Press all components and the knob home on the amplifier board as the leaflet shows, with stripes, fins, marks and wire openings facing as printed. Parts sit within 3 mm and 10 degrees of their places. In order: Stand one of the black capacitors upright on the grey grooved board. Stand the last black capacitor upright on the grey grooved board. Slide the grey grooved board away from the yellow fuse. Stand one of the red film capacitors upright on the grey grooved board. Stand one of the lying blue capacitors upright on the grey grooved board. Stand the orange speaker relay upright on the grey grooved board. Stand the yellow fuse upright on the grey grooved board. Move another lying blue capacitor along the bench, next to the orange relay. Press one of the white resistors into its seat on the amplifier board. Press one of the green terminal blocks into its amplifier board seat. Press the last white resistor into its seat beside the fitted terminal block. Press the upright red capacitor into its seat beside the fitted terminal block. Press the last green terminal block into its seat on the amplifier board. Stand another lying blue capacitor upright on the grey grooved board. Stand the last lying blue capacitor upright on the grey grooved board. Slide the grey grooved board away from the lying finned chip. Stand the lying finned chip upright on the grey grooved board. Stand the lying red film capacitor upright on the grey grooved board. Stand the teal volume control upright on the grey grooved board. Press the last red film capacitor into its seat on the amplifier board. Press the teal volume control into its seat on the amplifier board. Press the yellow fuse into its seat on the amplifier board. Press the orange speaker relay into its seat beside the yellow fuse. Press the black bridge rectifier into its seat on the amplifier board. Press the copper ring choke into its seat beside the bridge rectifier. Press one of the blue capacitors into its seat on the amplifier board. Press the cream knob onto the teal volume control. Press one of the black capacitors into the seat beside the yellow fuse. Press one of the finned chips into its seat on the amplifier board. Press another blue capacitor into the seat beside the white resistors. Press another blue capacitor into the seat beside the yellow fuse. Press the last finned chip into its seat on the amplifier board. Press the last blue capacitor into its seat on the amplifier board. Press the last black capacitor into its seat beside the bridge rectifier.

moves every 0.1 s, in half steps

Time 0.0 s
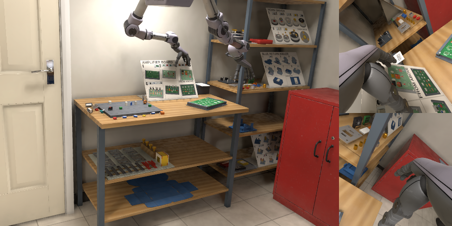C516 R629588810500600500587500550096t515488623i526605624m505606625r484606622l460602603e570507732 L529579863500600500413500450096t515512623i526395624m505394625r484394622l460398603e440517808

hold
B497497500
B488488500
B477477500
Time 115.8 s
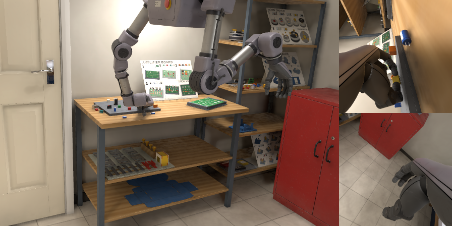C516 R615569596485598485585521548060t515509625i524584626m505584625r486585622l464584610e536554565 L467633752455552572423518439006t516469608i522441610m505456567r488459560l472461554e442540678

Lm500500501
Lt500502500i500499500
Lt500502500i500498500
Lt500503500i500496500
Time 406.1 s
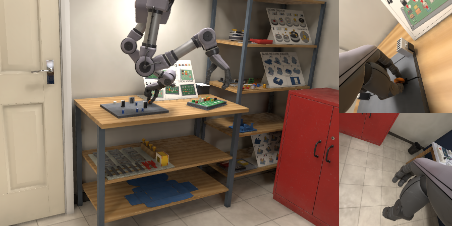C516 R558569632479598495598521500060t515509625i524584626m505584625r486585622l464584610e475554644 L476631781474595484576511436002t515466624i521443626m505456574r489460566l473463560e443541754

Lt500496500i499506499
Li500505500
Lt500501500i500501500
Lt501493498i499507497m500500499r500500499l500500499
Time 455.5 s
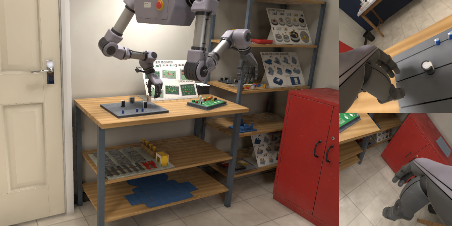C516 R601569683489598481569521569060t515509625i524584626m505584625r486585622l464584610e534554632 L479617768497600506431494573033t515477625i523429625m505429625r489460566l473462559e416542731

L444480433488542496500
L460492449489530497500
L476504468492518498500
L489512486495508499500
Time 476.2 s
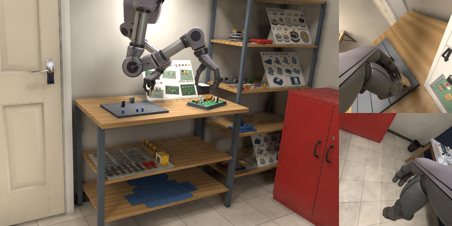C516 R545569624479598495598521499060t515509625i524584626m505584625r486585622l464584610e462554636 L474616802501600502589498546012t515466624i522439625m505439625r488458556l472461551e436517811

L565480503511464491500
L590496502513452487500
L615504501517438485500
L635506501516424484500
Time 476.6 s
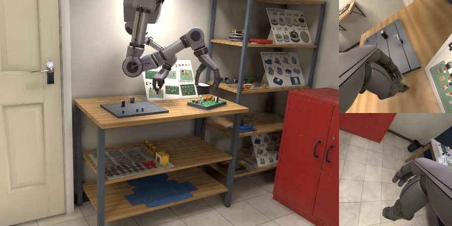C516 R545569624479598495598521499060t515509625i524584626m505584625r486585622l464584610e462554637 L492614803505599514568486572012t515466624i522439625m505439625r488458556l472461551e444516816

L644504500511420484500
L649500495507418484500
L654498492501416486500
L653496488495418487500
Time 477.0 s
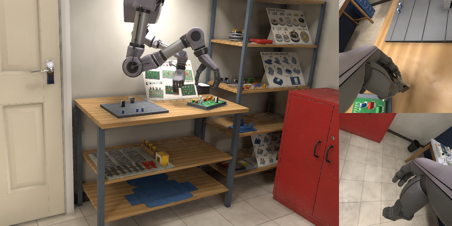C516 R545569624479598495598521499060t515509625i524584626m505584625r486585622l464584610e462554637 L519614804504597523522477595012t515466624i522439625m505439625r488458556l472461551e456526813

L654492485490420487500
L653488483487424489500
L646486483480428491500
L640484482479432492500
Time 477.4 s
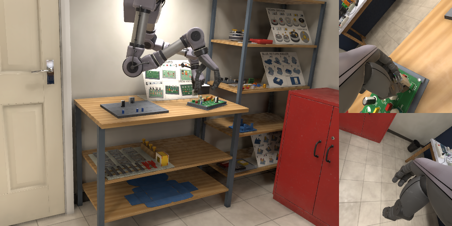C516 R545569624479598495598521499060t515509625i524584626m505584625r486585622l464584610e462554637 L554612801500599514460487591012t515466624i522439625m505439625r488458556l472461551e471536806

L624484482477442493500
L605486481480452493500
L579496488483464494500
L553508492488476496500
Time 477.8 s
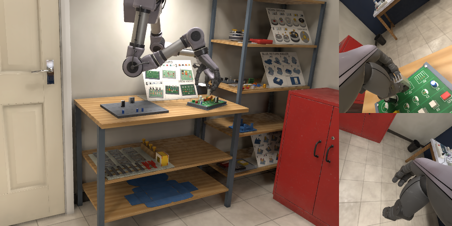C516 R545569624479598495598521499060t515509625i524584626m505584625r486585622l464584610e462554637 L577609798501600499430502572012t515466624i522439625m505439625r488458556l472461551e485541800

L527516495493488497500
L508518498
hold
hold
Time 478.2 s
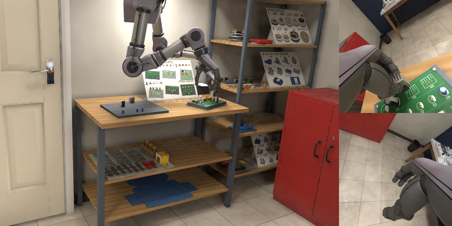C516 R545569624479598495598521499060t515509625i524584626m505584625r486585622l464584610e462554637 L580612797502600496426505567012t515466624i522439625m505439625r488458556l472461551e488542797

L500500500
hold
L500502500
L503510501501498502500
L503520501
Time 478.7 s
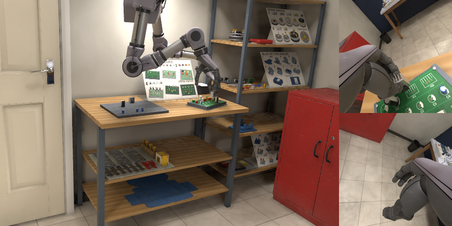C516 R545569624479598495598521499060t515509625i524584626m505584625r486585622l464584610e462554636 L580613797502600496426504567012t515466624i522439625m505439625r488458556l472461551e489543796

L502530499
L500534500500498500500
L500530500
L500524500
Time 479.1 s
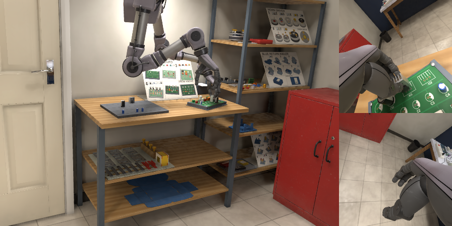C516 R545569624479598495598521499060t515509625i524584626m505584625r486585622l464584610e462554637 L580620797502600496425504566012t515466624i522439625m505439625r488458556l472461551e491544794

L499518498
L500512500
L501506502
L501504502
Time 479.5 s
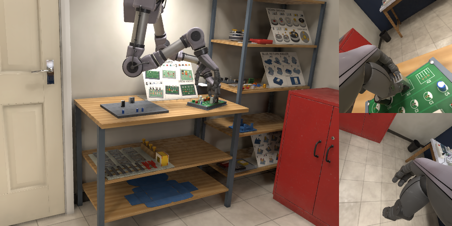C516 R545569624479598495598521499060t515509625i524584626m505584625r486585622l464584610e462554637 L581622797502600496425504566012t515466624i522439625m505439625r488458556l472461551e493544792

L498504501
L497506499
L497506499
L497508499
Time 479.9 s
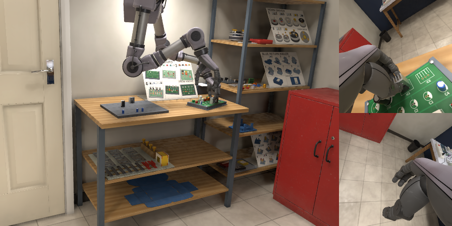C516 R545569624479598495598521499060t515509625i524584626m505584625r486585622l464584610e462554636 L580623797502600496425504566012t515466624i522439625m505439625r488458556l472461551e493544792

L496510500
L496510500t502475490i499516494r500499500l500499500
hold
hold
hold
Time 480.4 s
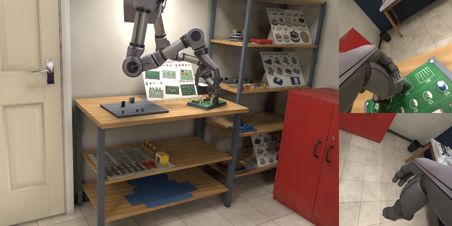C516 R545569624479598495598521499060t515509625i524584626m505584625r486585622l464584610e462554636 L581623797502600496425504566012t514466624i522439625m505439625r488457556l472460551e493545792

L495510499
L495512499
L493514500
L492516498
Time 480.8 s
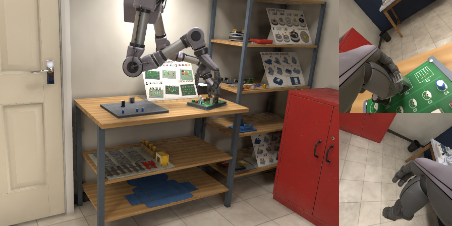C516 R545569624479598495598521499060t515509625i524584626m505584625r486585622l464584610e462554636 L580624797502600496425504566012t514466624i522439625m505439625r488457556l472460551e493545792

L492516498
L492516498
hold
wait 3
L496508500
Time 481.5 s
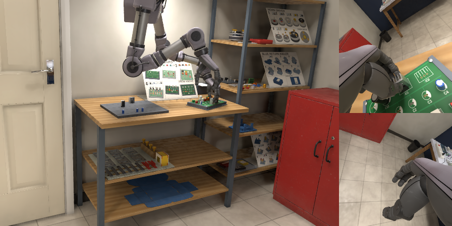C516 R545569624479598495598521499060t515509625i524584626m505584625r486585622l464584610e462554637 L580624797503600496425504566012t514466624i522439625m505439625r488457556l472460551e493545792

L500502500t502481493i499512496m500510496
L500502500t501493498i500504499m500504499
Lt500500499i500499500m500499500
Lt499500500
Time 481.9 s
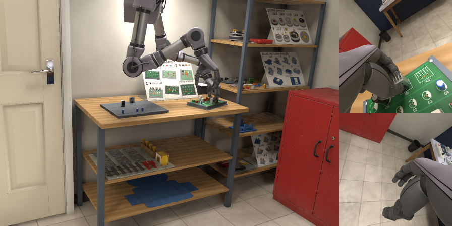C516 R545569624479598495598521499060t515509625i524584626m505584625r486585622l464584610e462554636 L580624797502600496425504566014t515468624i522438625m505438625r488457556l472460551e494545792

Lt499500500i500499500m500499500
Lt500501500i500499500m500499500
Lt500502500i500497500m500497500
Lt501504500i500496500m500496500
Li500498500m500497500r500500501l500500501
